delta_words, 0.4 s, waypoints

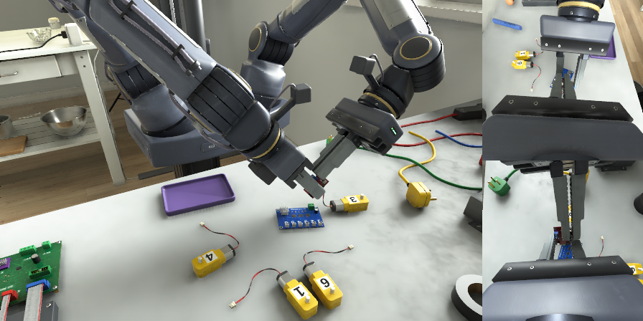R 104 329 437, 62 77 16, 36 -9 -93, 29. L 117 291 430, -70 63 -34, -36 9 93, 3. Camera 381, -2 53 85, 100 4 0

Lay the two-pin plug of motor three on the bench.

R left 72 down 3 away 27 tipnear 2 cw 2 tipleft 11 close 29 L left 10 down 14 away 16 tipaway 2 ccw 1 close 2
